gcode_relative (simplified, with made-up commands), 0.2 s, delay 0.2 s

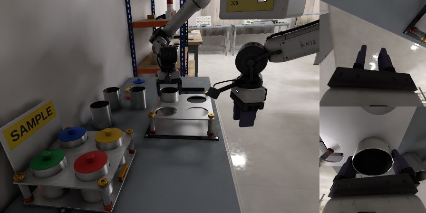R 380 -179 121, 0 0 -100, 86 -51 0, 87. L 459 252 178, 0 0 -100, -56 -83 0, 32. Base. Camera 951 528 471, -53 -74 -42, -79 60 -5

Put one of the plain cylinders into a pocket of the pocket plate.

T1 G91 G1 X-0.5 Y-0.5 Z-6.0 A0.0 B0.0 C0.0 S94.0
